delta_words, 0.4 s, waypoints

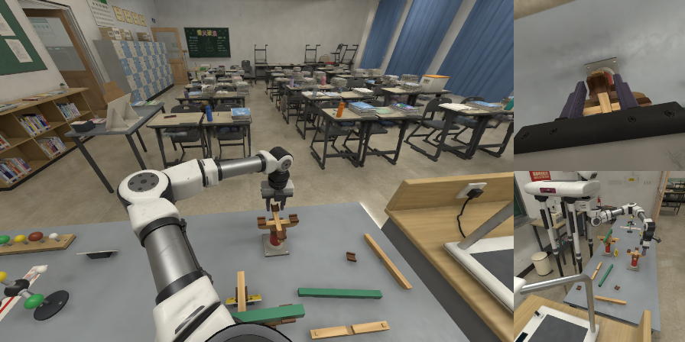R 72 514 460, -1 100 0, 99 1 10, 44. Base. Camera 683, 0 59 81, 100 0 0

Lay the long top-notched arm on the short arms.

R right 18 up 46 near 25 cw 9 close 3
